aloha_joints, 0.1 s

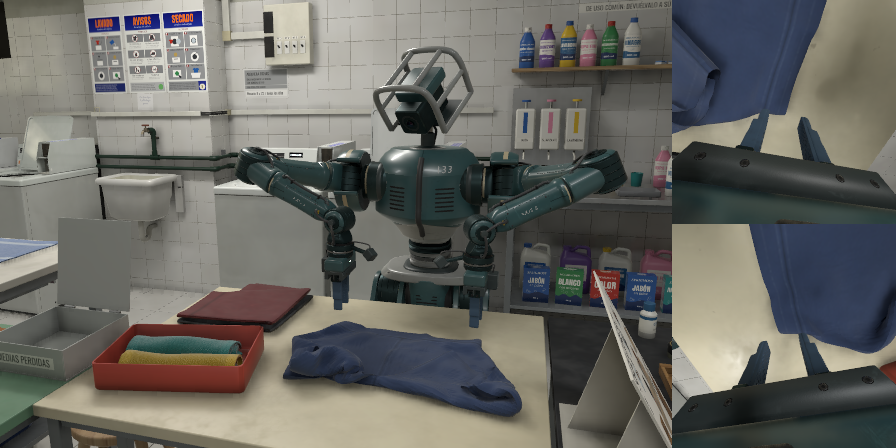R joints 108 41 -121 122 93 -67 -13, 365 -154 890, -1 0 -100, 100 -1 -1, 41. L joints 110 43 -124 119 94 -66 -23, 386 176 889, 0 -1 -100, -100 6 0, 41. Torso joints 372. Base. Camera 1692 272 1397, -93 -31 -22, -31 95 -2
[1.921, 0.754, -2.161, 2.074, 1.644, -1.147, -0.398, 0.37, 1.893, 0.717, -2.112, 2.137, 1.615, -1.170, -0.218, 0.37, 0.372, 0.000, 0.000, 0.000]

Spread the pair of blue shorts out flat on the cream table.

[1.870, 0.730, -2.184, 2.069, 1.582, -1.112, -0.404, 0.35, 1.855, 0.694, -2.155, 2.126, 1.566, -1.120, -0.199, 0.35, 0.371, 0.000, 0.000, 0.000]
